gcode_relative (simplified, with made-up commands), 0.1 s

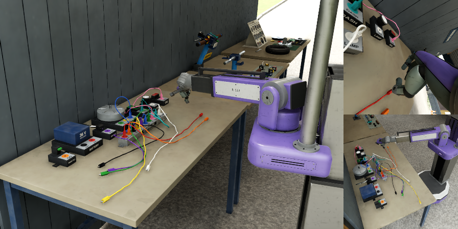R 572 -517 116, -21 -41 -89, 60 -77 21, 12, tips 17 26 104, 17 69 105, 7 36 87, -8 32 78, -18 33 70. Base. Camera 62 1402 805, 27 -89 -37, -95 -30 1

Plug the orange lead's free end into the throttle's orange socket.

G91 G1 X-23.2 Y-4.7 Z-5.5 A-3.3 B4.6 C5.4 S11.6
